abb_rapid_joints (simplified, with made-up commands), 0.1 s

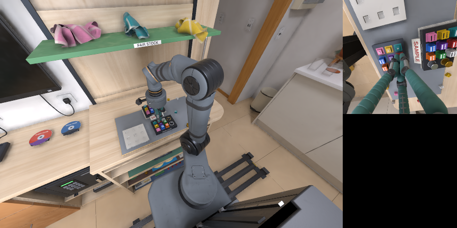R joints 24 -43 -1 117 -21 76 56, 444 24 50, 0 0 -100, 85 53 0, 3. Torso joints 609. Base. Head -24 48. Camera 11 136 582, 61 -28 -74, -41 -91 0
MoveAbsJ [23.6,-43.2,-1.0,116.6,-21.2,75.9,56.0], v10, fine, tool0;
g_MoveTo 2.8;
Set_torso [608.7];
Set_base [0.0,0.0,0.0];
Set_head [-24.2,47.7];

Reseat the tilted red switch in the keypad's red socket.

MoveAbsJ [23.4,-43.1,0.3,118.0,-20.1,72.8,57.2], v60, fine, tool0;
g_MoveTo 0.0;
Set_base [0.0,0.1,0.0];
